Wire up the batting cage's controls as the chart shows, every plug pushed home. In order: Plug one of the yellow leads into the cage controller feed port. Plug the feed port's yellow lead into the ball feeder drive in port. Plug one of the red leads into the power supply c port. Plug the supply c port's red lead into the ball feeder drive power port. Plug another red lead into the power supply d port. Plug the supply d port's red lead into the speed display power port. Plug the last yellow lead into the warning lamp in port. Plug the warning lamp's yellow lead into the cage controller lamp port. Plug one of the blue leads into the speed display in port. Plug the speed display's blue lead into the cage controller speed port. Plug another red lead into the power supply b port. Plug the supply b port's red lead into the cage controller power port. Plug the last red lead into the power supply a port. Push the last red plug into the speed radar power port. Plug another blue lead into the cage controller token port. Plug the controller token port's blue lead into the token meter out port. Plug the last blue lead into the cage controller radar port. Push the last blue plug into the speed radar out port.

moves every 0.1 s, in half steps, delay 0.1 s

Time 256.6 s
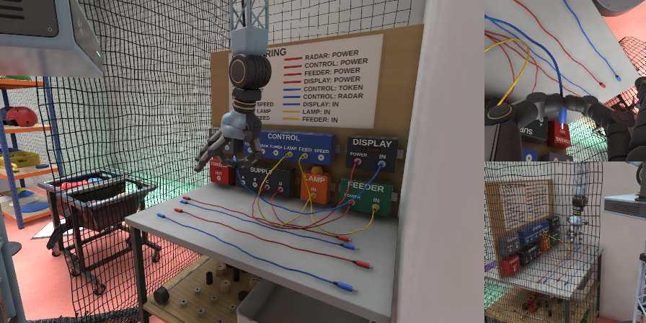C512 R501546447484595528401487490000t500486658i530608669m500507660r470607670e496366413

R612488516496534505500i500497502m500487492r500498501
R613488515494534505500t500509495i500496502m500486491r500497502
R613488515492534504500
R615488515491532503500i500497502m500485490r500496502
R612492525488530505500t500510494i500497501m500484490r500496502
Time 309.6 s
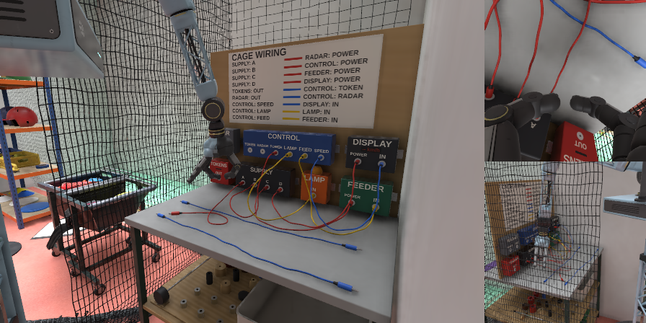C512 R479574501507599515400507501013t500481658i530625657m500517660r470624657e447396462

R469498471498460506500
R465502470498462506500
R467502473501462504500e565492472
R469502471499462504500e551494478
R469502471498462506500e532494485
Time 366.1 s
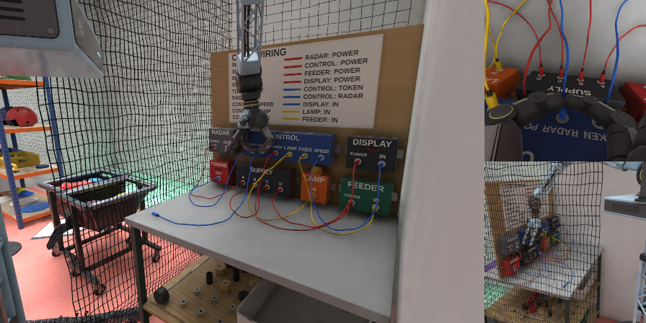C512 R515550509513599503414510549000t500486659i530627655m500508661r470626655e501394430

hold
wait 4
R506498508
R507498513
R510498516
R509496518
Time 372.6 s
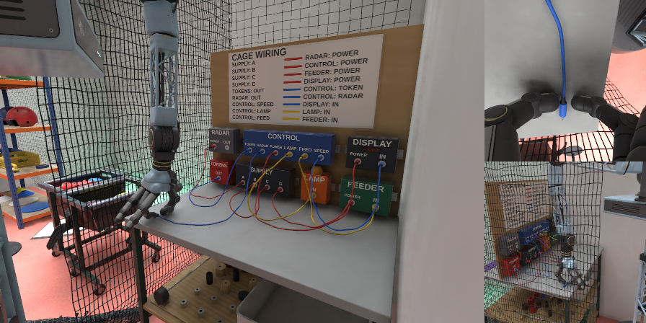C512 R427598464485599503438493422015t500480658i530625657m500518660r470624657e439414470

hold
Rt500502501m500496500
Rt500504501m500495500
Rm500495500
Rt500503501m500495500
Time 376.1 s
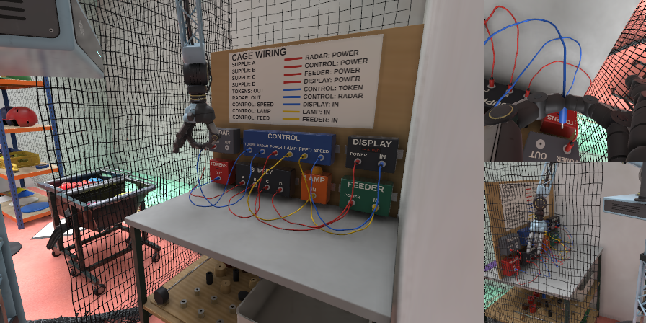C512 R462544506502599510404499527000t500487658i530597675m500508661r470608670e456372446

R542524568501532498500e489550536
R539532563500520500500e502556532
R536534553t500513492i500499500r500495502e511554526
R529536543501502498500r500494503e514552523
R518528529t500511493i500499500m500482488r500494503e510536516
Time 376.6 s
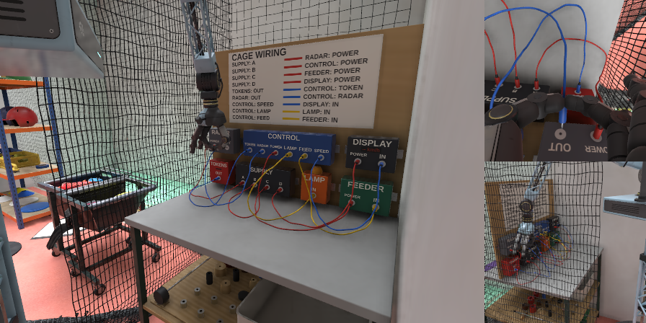C512 R473551524505600508413500548000t500487658i530595676m500507661r470600674e456387455

R507514513503500499500t500513492m500480487e504516508
Rt500510494m500485490r500496501e499502502
R501498498t500506496i500499501m500490494r500497501
Rr500499500
Ri500511495r500512494
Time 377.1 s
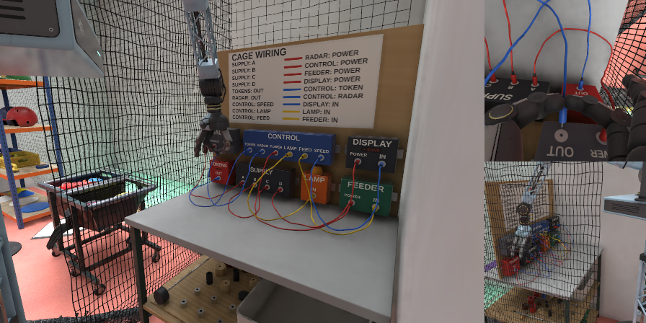C512 R474554527505599509413500549000t500487658i530594677m500508661r470593677e457389456

hold
Ri500511494r500511494
Ri500511493r500511493
Ri500511493r500511493
Ri500511493r500511493
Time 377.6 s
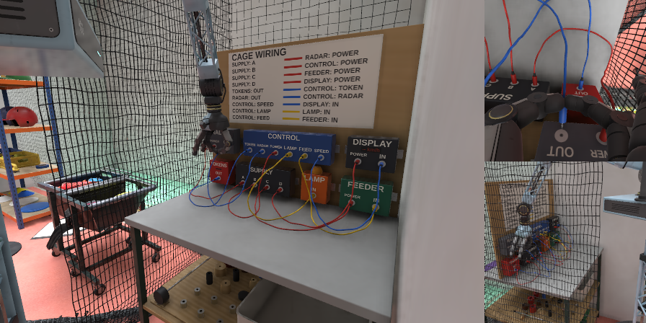C512 R474554527505599509413500549000t500487658i530607670m500507661r470607669e457389456

Ri500510492r500510492
Ri500508493r500509493
hold
hold
R506494508
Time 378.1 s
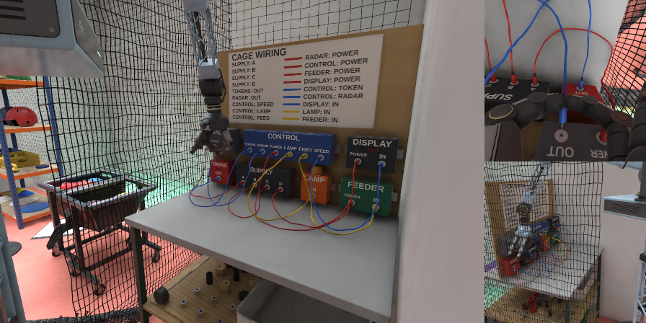C512 R474554527505599509413500549000t500487658i530618663m500507661r470623658e457389456

R510490516499502502500
R512494516
R509502511
R506506508
R504502508
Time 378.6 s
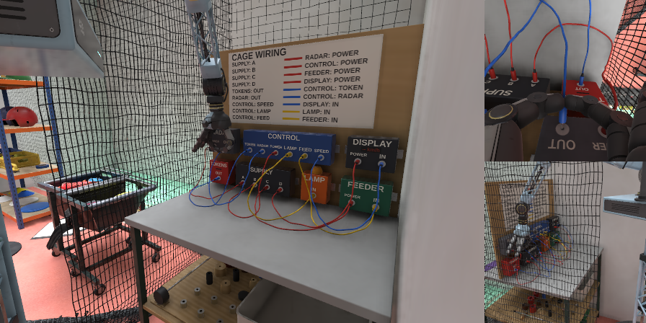C512 R476553530505600508413500549000t500487658i530618663m500507661r470624657e458390456

R503496505
R503490503
R501484504
R503482505
R502482507
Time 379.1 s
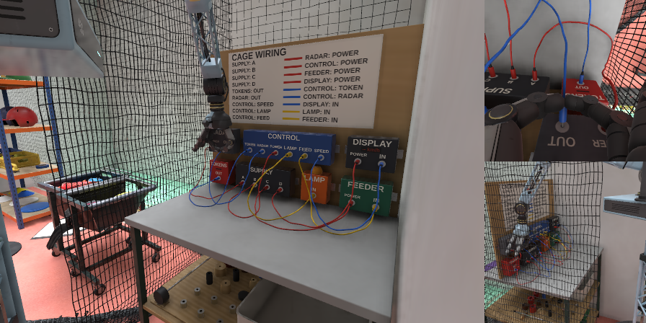C512 R476552531505600508413500549000t500487658i530618663m500508661r470624657e459390456

R504486508
R505490510
R507496513
R507496511
hold
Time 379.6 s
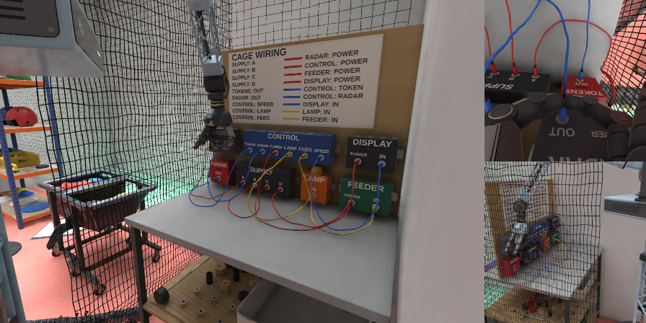C512 R477550532504600508413500549000t500486659i530618663m500508661r470624657e459390456

R504496508
hold
hold
hold
R505496510
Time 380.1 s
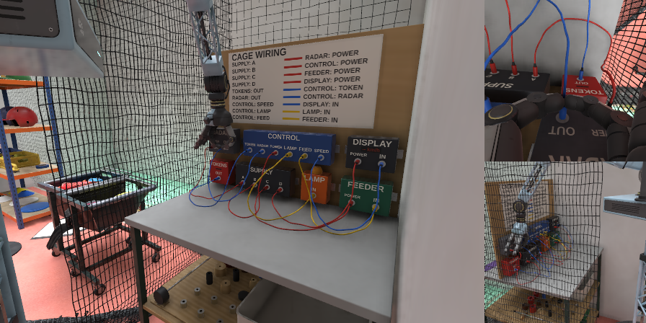C512 R477550532504600508413500549000t500486659i530618663m500508661r470624657e459390456

R508496513
R510498516
R509498518
Ri500504496r500502498
Rt500505497
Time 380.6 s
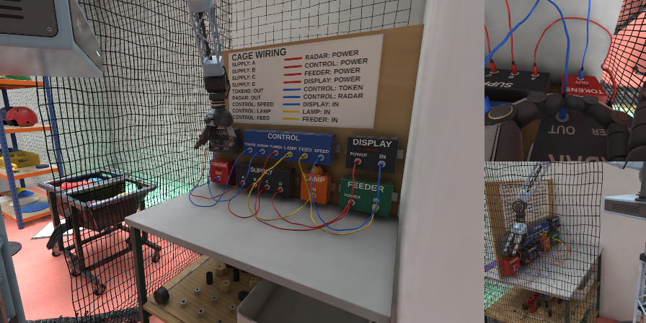C512 R477550533504600508413500550000t500486659i530618663m500508661r470624657e459391456

R505498510
R501498503i500504497
hold
R501498503
hold
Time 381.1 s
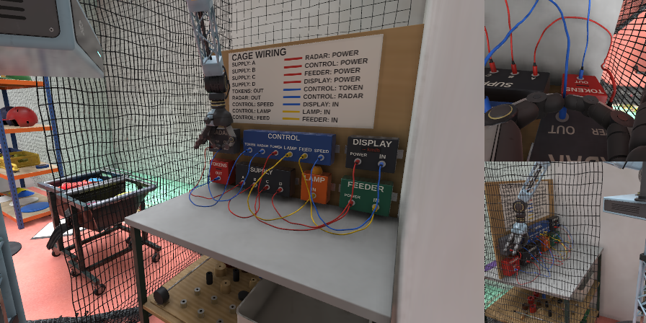C512 R477550533505600508413500550000t500486659i530620662m500508661r470626656e459390456

hold
R501498498t500500499i500504496m500505499r500499501
R497498495t500496499m500509499
R492494487t500494499i500505496m500511499
R484488478m500507500
R479476466t500498500m500502500
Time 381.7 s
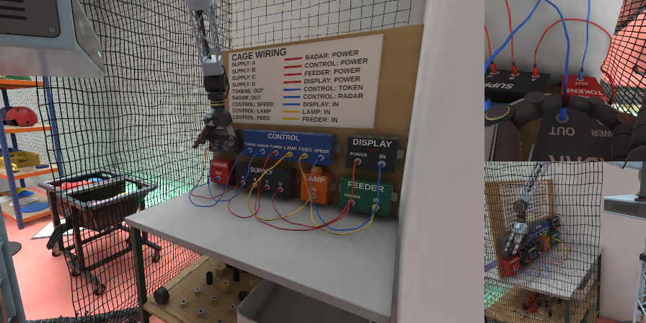C512 R476549531505600509413500549011t500482658i530623659m500517660r470625656e459389456

R474468456i500501499m500499500
R469456444
R469452432
R485456420
R506468408500502500500
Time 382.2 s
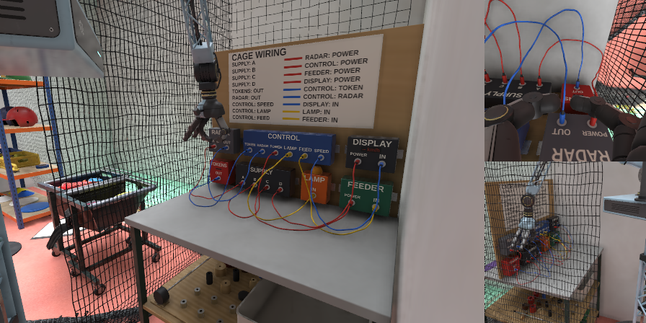C512 R469539518505599509413500549012t500481658i530625657m500517660r470625656e454375450

R533484401
R549496398
R557504398500500500500
R558504401
R558504401500502500500
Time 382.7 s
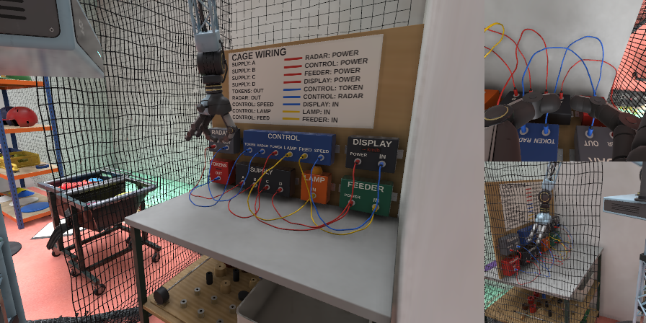C512 R481537490505599510413500550012t500481658i530625657m500517660r470625656e463363436

R558502401
R559504399500502500500
R559504399
R558504401501502498500
R560504402
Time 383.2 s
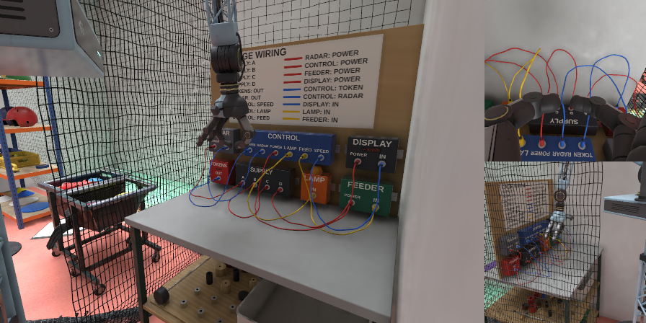C512 R495538467506599511414499551012t500481658i530625657m500517660r470625656e474360426

R558504401
R558504401
R556502402500502500500
R551502411
R542502427501502498500
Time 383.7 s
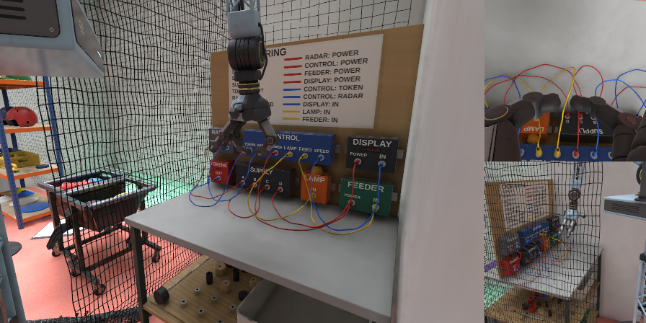C512 R510539442506599512415499552012t500481658i530625657m500517660r470625656e488358412

R532502445
R518502470
hold
hold
hold
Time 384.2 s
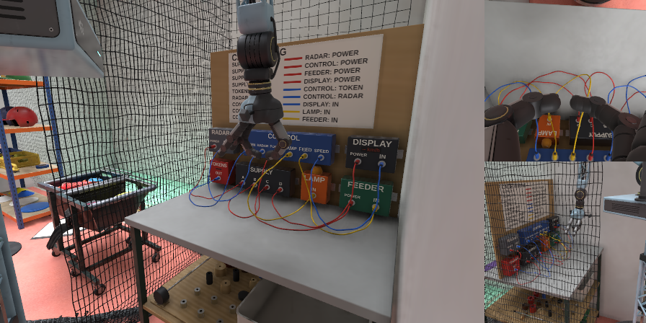C512 R516539433507599512415500552012t500481658i530625657m500517660r470625656e494357403

hold
hold
hold
hold
hold
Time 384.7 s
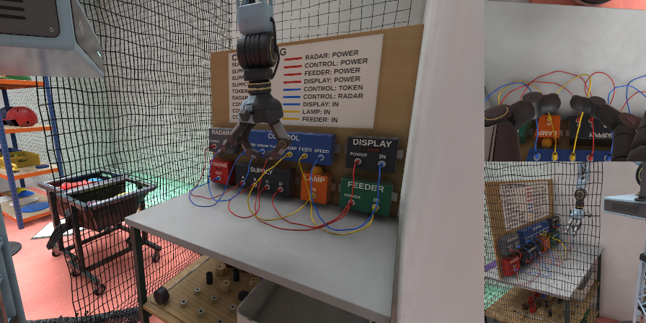C512 R516539433507599512415500552012t500481658i530625657m500517660r470625656e494357404

hold
hold
hold
hold
hold
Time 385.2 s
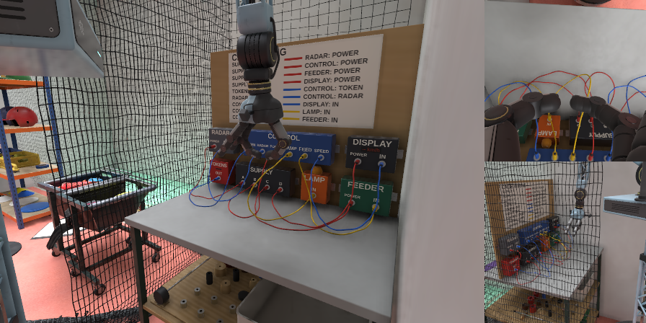C512 R516539433507599512415500552012t500481658i530625657m500517660r470625656e494357404

done
